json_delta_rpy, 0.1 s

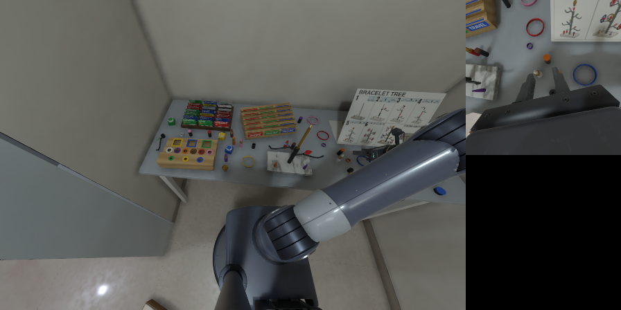R 416 -462 126, 59 14 -80, 23 -97 0, 38. Base. Camera 10 151 742, 54 -1 -84, -1 -100 0

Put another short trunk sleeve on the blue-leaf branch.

{"arm": {"position": {"x": -0.4, "y": -20.7, "z": -4.3}, "rotation": {"roll": -0.1, "pitch": 0.0, "yaw": -4.2}}}
